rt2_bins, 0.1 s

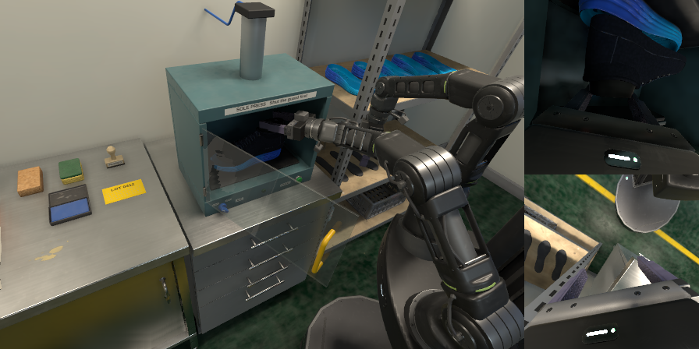R 273 -399 106, 0 0 -100, 0 100 0, 110. L 622 -302 223, 94 -30 -18, 31 95 1, 75. Camera 459 561 740, 14 -74 -66, -96 -26 8

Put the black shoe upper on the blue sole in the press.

0 128 128 128 128 128 128 0 134 122 125 128 128 128 101
